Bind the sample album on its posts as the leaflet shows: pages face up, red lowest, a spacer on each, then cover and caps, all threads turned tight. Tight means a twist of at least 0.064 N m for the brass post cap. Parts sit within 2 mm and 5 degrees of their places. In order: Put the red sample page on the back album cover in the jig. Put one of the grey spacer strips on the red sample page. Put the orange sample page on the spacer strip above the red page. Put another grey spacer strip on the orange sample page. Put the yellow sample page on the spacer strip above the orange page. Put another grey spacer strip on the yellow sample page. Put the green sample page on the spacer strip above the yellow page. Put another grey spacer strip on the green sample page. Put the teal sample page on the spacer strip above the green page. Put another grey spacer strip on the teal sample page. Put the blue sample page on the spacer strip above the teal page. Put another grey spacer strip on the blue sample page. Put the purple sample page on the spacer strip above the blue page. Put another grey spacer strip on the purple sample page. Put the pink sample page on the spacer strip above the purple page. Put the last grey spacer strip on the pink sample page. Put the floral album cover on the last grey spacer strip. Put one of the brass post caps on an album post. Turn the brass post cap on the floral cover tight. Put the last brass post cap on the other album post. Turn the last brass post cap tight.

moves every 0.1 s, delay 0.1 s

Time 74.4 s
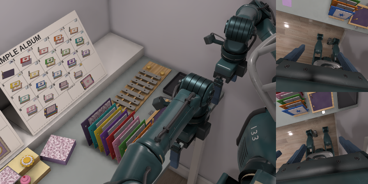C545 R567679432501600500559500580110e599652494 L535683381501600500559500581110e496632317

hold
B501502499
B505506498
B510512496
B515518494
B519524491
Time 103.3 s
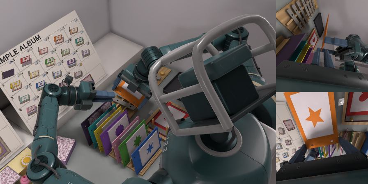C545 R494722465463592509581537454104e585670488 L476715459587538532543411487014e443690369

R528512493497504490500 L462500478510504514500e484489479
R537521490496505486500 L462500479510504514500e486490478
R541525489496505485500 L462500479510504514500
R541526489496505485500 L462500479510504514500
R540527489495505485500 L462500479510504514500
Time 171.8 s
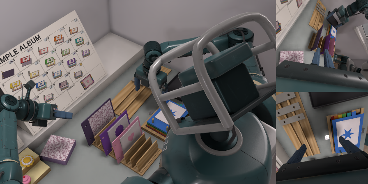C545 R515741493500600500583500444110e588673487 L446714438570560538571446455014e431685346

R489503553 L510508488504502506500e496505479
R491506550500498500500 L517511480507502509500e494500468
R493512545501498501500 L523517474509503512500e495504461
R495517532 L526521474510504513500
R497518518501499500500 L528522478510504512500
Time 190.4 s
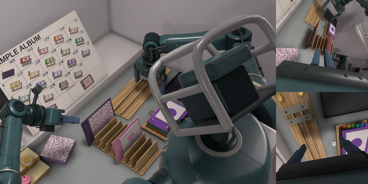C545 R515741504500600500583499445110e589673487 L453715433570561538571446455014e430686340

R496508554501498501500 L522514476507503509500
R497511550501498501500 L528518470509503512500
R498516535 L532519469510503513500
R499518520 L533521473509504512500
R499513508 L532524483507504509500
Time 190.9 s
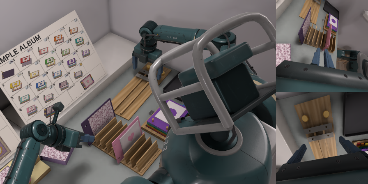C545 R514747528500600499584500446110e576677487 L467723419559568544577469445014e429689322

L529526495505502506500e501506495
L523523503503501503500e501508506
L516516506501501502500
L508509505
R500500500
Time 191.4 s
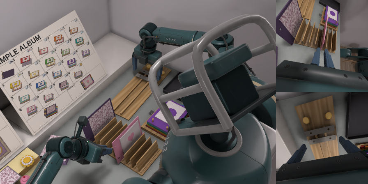C545 R514749529500600500584500446110e575679487 L479734418555570547577479440014e430693320

hold
hold
hold
L504506503
R500502500 L508512507
R500509500 L511515510
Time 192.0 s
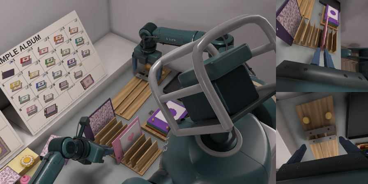C545 R514749529500600500584500446110e575679487 L480736419555570546577479440014e430693321

R500516500500499500500 L511515510
R500518500 L511514509
R500515500 L509511508
R499509500 L505506504
hold
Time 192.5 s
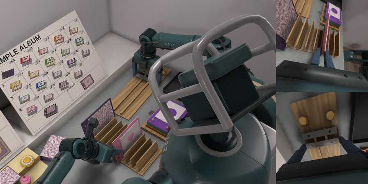C545 R514756529500600500585500447110e573682486 L486743424555570546577479440014e432698328

L500500500
R500499500500500500486 L500500500500500500486
hold
hold
hold
hold
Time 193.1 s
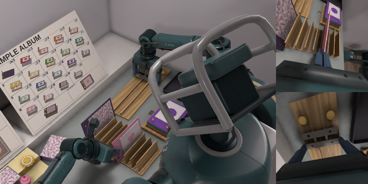C545 R514756529500600500585500447104e573682486 L486743424555570546577479440002e432698328

hold
hold
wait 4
R500490500 L494490497
R500478498 L489479494
R501468490500501500500 L483467490
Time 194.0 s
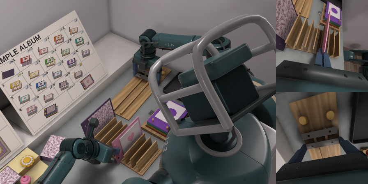C545 R514755529500600500585500447104e573682487 L485742423555570546577479440002e432698327

R501466478e518481503 L479459487e493477482
R502475465500501499500 L477454486e494476481
R502487454499502499500 L476454486e496477483
R504494450 L474457491499499498500
R506496449499501500500 L472463498497499495500
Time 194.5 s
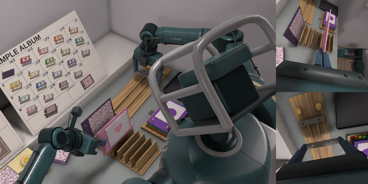C545 R514741512500600500583500445104e586673488 L472718416555570547578479441002e428685317

R508498449500502500500 L472481513493498491500
R508498450 L472498527490497488500
R509499450499501499500 L473508533489496486500
R510499450 L474508532490495486500
R511499450499501500500 L480507525492496490500e504503532
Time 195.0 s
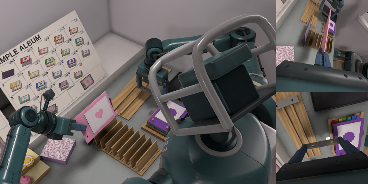C545 R518739488500600501582500443104e592673487 L459713425565565540574458448002e428685329

R511499450 L487505517495497493500e503500522
R511501451499501499500 L493503509
R510504455499501499500 L497501503
R507508466 L500500501500500500500
R505510479500501500500
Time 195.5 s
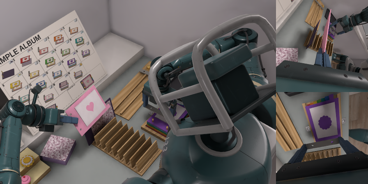C545 R524740460501600500581500442104e593675487 L452715433570560538571446455002e430686340

R502508491e498500501 L500500500
hold
hold
hold
hold
hold
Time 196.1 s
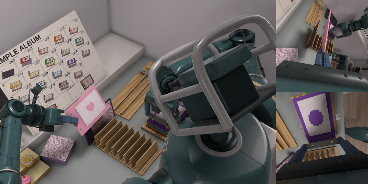C545 R525742457500600500581500441104e592675487 L452715433570560537571445455002e430686340

R500504501
R500509501
R500510501
R500508500
R500507500
R500508500
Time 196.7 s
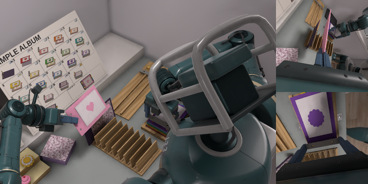C545 R525746457500600500581500441104e592677487 L452715433570560537571445455002e430686340

R500506500499500500500
hold
hold
hold
hold
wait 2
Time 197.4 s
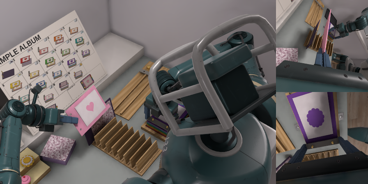C545 R525748457500600500581499441104e592677487 L452715433570560537571445455002e430686340

R500502500
R500503500500500500510
R500503500
hold
hold
R500498500
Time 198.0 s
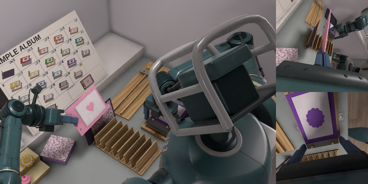C545 R525749457501600499581499441110e592678487 L452715433570560537571445455002e430686340

R500488500
R500475500 L501500501
R498461500501499501500 L508500507498499497500
R494452502501499503500 L517502514495498494500
R486449504502498506500 L528504522493497491500
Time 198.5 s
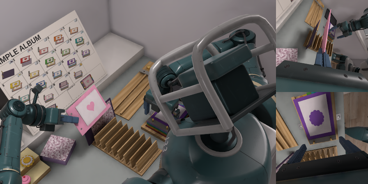C545 R524739457500600500581500441110e593674487 L453715434571560537570444456002e430687341

R478451506503496509500e497480500 L536505528491496488500e510507529
R470459509504494513500 L540505531490496487500e512505533
R464467511505494516500 L540504532490496486500
R461476512505494517500 L540504532490496486500
R461483511505494516500 L539505532490496486500
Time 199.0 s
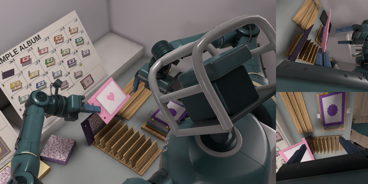C545 R511716461480598506583520448110e592666487 L472717449581549533558424471002e436690357

R469495509504495512500 L538504532490495487500
R478505506502497507500 L537504530491496488500
R489507503 L529502523493497490500e520505524
L519502516495497493500e513501515
L509501508
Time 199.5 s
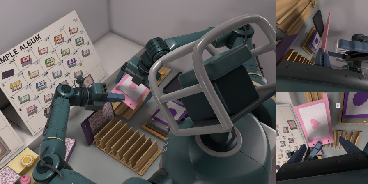C545 R497713465462592509582537456110e588667487 L491719464588535531540409489002e448695373

hold
hold
hold
R497506501
R494511502
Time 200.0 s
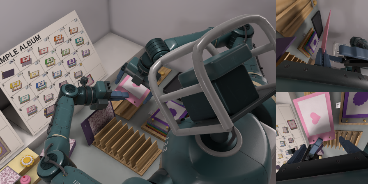C545 R497713465462592509581538456110e588667487 L494719466589534532538408492002e450695375

R493514502499499500500
R494513501
R495512501
R496509501
R498506500
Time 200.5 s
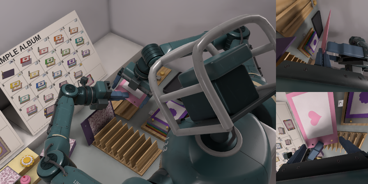C545 R494720466462592508582537456110e585670488 L493719466589534532538408492002e450695375

hold
R500500500
R500499500500500499486
hold
R500500500500500500500
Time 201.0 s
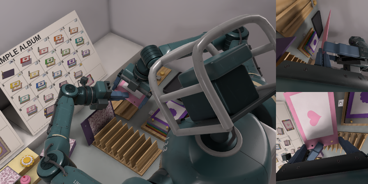C545 R494721466463593508582536456105e585671488 L493719466589534532538408492002e450695375

hold
R500500500 L500500500500500500512
hold
hold
hold
L499499500
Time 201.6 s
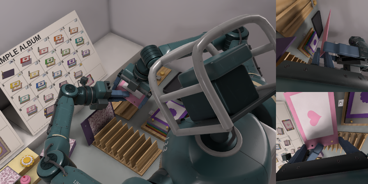C545 R493721466463593507582537456104e585671488 L493719466589534532538408492014e450695375

L491496497
L480493493
L468490486501501502500
R501500500 L462489480503502504500
R508502498499501497500 L464492475506503508500
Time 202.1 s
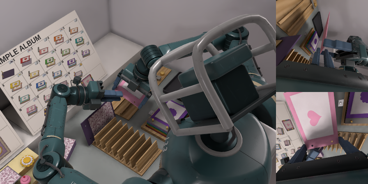C545 R494721466463593507582537456104e585671488 L483716462588535531540409490014e445693370

R517505495498502494500 L469498473509504512500e479490472
R528513492498504490500e507498500 L471500472511504514500
R536521489497506487500e509500500 L471500471511504514500
R541525488496506485500e510502500 L471500471510504514500
R542526488496506485500 L471501471510505514500
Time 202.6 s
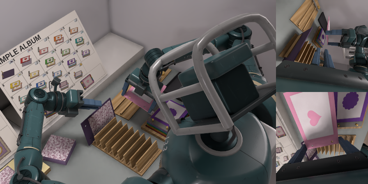C545 R505726463475597506583524450104e588670487 L468715449582547533556421474014e436689357

R539526489496506486500 L471500472510505514500
R534526489496505488500 L473499474510504513500
R524523493498503491500 L479500479508503510500
R513518496499502495500 L486500486505502507500
R505510499 L493500493
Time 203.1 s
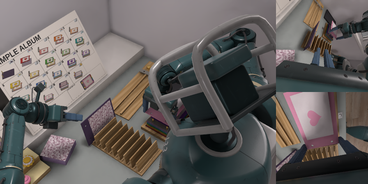C545 R523740457498600501581502442104e592674487 L454715435572559537570442457014e430687342

hold
L500500500500501500500
hold
hold
R499504499
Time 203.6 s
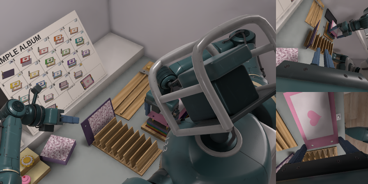C545 R525742457500600500581500441104e593675487 L452715433570560537571445455014e430687340

R499508499
R500509500
R500507500
R500508500
R500508500
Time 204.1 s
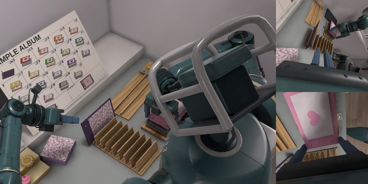C545 R525746457500600500581500441104e592677487 L452715433570560537571445455014e430687340

R500505500
hold
hold
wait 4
R500500500500500499510
hold
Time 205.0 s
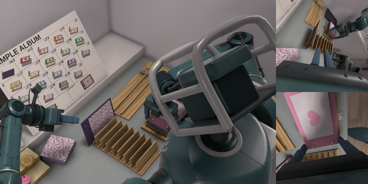C545 R525748457500600500581500441108e591678487 L452715433570560537571445455014e430687340

hold
hold
R500494500
R500483501
R499478511
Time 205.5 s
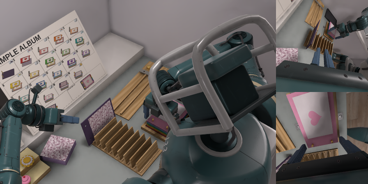C545 R524745457501600500581499441110e592676487 L452715433570560537571445455014e430687340

R496483529500499500500
R493491544
R491497551500499500500e505493500
R491500552500499501500
R492500553
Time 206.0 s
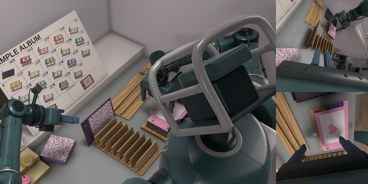C545 R521740476501600500582499442110e595673487 L452715433570560537571445455014e430687340

R493501553501499500500
R493502553501498500500
R493502553
R494502553
R496502553500499500500
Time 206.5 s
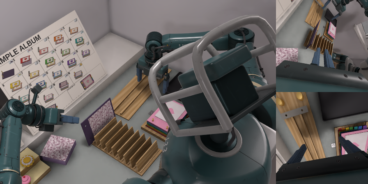C545 R518741505500600500583500444110e591674487 L452715433570560537571445455014e430687340

R499503553500498500500
R500506552501498501500
R501509550
R501513540501499500500
R501518525
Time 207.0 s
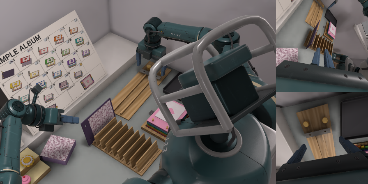C545 R518744532500600499584500446110e579676488 L452715433570561537571445455014e430687340

R500516512501499500500
R500508504
hold
hold
hold
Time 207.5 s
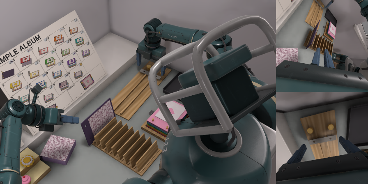C545 R519749536500600500585500447110e573679487 L452715433570560537571445455014e430687340

hold
R500508500
R499516499
R499518499
R500515500
R500509500
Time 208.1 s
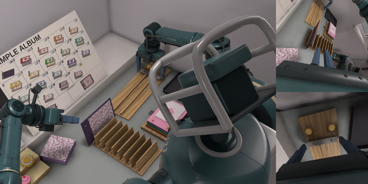C545 R518755536500600500585500447110e572682486 L452715433570560537571445455014e430687340

hold
R500500500
R500499500500500500486
hold
R500500500
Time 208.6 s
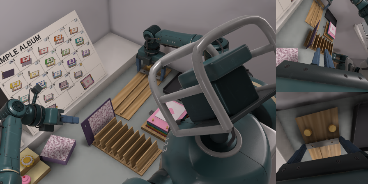C545 R518756536500600500585500447106e572683486 L452715433570560537571445455014e430687340

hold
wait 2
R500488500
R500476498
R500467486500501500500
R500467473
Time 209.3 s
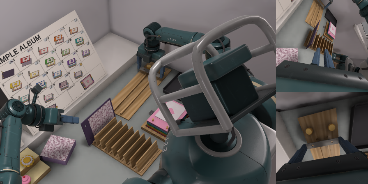C545 R518751536500600500585500447104e573680487 L452715433570560537571445455014e430687340

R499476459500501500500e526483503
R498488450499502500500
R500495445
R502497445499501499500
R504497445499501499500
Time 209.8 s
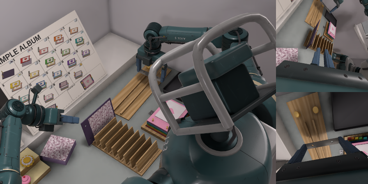C545 R518741514500600501583501445105e587673487 L452715433570560537571445455014e430686340

R505498445499502500500
R507498446
R508498446499501499500
R508499445499501499500
R508500445
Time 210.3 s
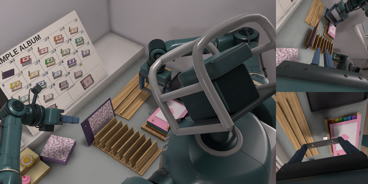C545 R521739482500600501582500443104e595673486 L452715433570560537571445455014e430686340

R509501447500501500500
R508502451e492498501
R505507463499501500500e490500501
R503511477 L500500500
R502508489
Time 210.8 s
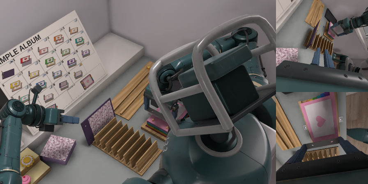C545 R524740459500600501581501441104e593673487 L452715433570560537571445455014e430687340

R501503496
hold
hold
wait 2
R499504501
R499508501
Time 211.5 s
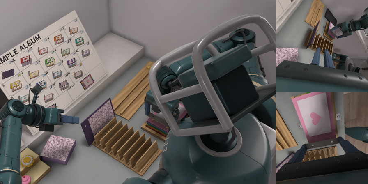C545 R525742457500600500581500441104e592674487 L452715433570560537571445455014e430687340

R500509500
R500508500
R500508500
R500508500
R500505500
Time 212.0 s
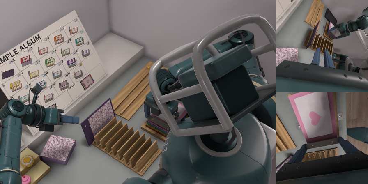C545 R525746457500600500581500441104e592676487 L452715433570560537571445455014e430687340

hold
hold
hold
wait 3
R500500500500500500510 L502495502503502502500
L504490505507505504500
